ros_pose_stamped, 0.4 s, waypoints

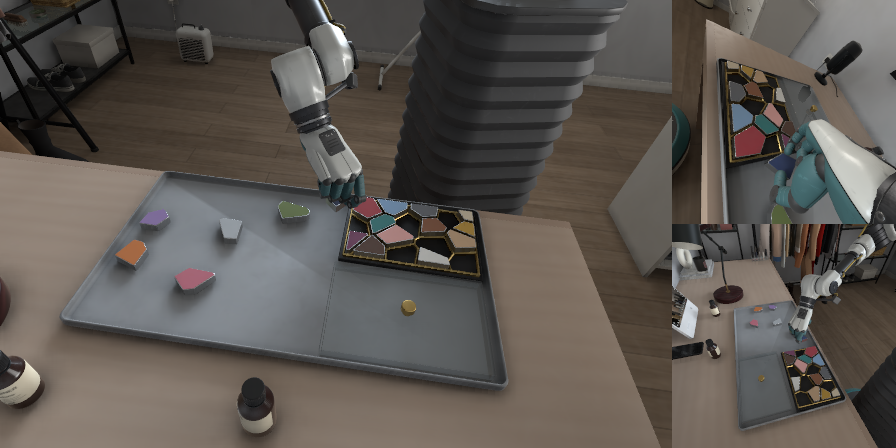R 310 -402 60, 0 -1 -100, 83 56 -1, 15, tips 17 26 107, 17 66 108, 6 45 62, -10 42 56, -22 42 51. Base. Camera 860 -500 544, -71 12 -70, 12 99 5
pose: {position: {x: 0.3100, y: -0.4025, z: 0.0603}, orientation: {x: 0.470, y: 0.883, z: -0.005, w: 0.002}}
gripper: {position: 0.0148}
thumb: {thumb_x: 0.0172, thumb_y: 0.0259, thumb_z: 0.1071}
index: {index_x: 0.0173, index_y: 0.0661, index_z: 0.1081}
middle: {middle_x: 0.0063, middle_y: 0.0453, middle_z: 0.0625}
ring: {ring_x: -0.0104, ring_y: 0.0422, ring_z: 0.0562}
little: {little_x: -0.0219, little_y: 0.0419, little_z: 0.0511}
base: {forward: 0.0000, left: 0.0000, turn_left: 0.000}

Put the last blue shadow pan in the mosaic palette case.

pose: {position: {x: 0.3255, y: -0.3803, z: 0.0609}, orientation: {x: 0.248, y: 0.969, z: -0.002, w: -0.001}}
gripper: {position: 0.0000}
thumb: {thumb_x: 0.0172, thumb_y: 0.0314, thumb_z: 0.1042}
index: {index_x: 0.0185, index_y: 0.0586, index_z: 0.1049}
middle: {middle_x: 0.0063, middle_y: 0.0444, middle_z: 0.0629}
ring: {ring_x: -0.0107, ring_y: 0.0424, ring_z: 0.0561}
little: {little_x: -0.0212, little_y: 0.0411, little_z: 0.0515}
